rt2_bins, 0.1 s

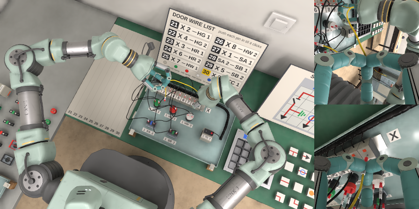R 559 -138 101, -1 16 -99, -86 -51 -8, 0, tips 0 -10 132, 5 3 132, -7 5 132. L 504 7 311, 1 -85 -53, 58 -43 69, 0, tips 0 6 134, 6 -4 134, -6 -3 134. Base. Camera 191 -98 1196, 24 11 -96, 41 -91 0

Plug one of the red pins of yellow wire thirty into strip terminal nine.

0 128 128 126 128 128 128 233 128 128 128 128 128 128 128 128 128 128 128 128 128 128 128 255 128 128 128 128 128 128 128 128 128 128 128 128
